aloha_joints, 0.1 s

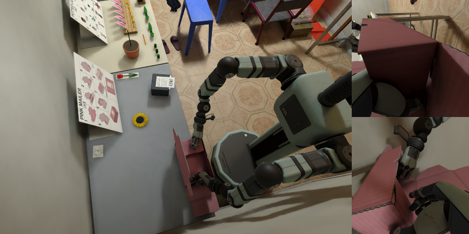R joints 104 7 -3 94 -57 16 -92, 521 -69 72, 41 25 -88, 20 91 35, 51, tips 13 11 105, 17 85 105, 3 64 105, -10 65 102. L joints 98 -2 -15 86 -52 27 -106, 565 131 20, 67 5 -74, -2 100 4, 0, tips 13 -31 104, 18 -42 105, 4 -41 104, -11 -39 101. Torso joints 779. Base. Camera 742 226 1161, -14 -39 -91, -97 24 4
[1.708, -0.038, -0.262, 1.497, -0.907, 0.463, -1.849, 0.00, 0.013, -0.031, 0.104, 0.018, -0.042, 0.105, 0.004, -0.041, 0.104, -0.011, -0.039, 0.101, 1.810, 0.119, -0.055, 1.646, -1.001, 0.274, -1.598, 0.63, 0.013, 0.011, 0.105, 0.017, 0.085, 0.105, 0.003, 0.064, 0.105, -0.010, 0.065, 0.102, 0.779, 0.000, 0.000, 0.000]

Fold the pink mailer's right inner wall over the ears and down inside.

[1.689, -0.034, -0.262, 1.488, -0.912, 0.471, -1.863, 0.00, 0.017, -0.047, 0.098, 0.017, -0.034, 0.102, 0.004, -0.039, 0.102, -0.010, -0.037, 0.100, 1.825, 0.038, -0.082, 1.589, -0.916, 0.216, -1.585, 0.59, 0.013, 0.014, 0.105, 0.017, 0.086, 0.105, 0.003, 0.065, 0.106, -0.010, 0.060, 0.102, 0.778, 0.000, 0.000, 0.000]
